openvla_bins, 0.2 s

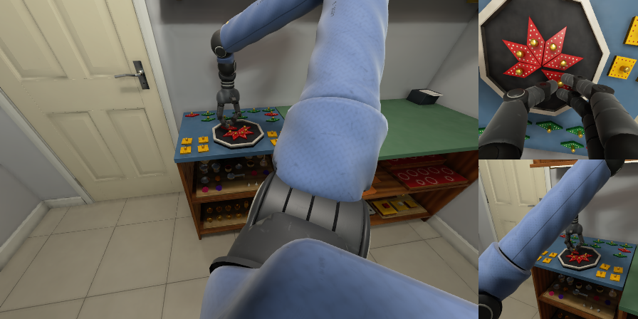R -52 -190 909, 0 77 63, -95 20 -25, 0, tips 0 -12 177, 15 14 179, -15 7 177. Base. Head -64 39. Camera 1271, 0 -77 -63

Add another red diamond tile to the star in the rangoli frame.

128 130 129 128 128 128 0 128 128 128 128 128 128 128 128 128 128 128 128 128 128
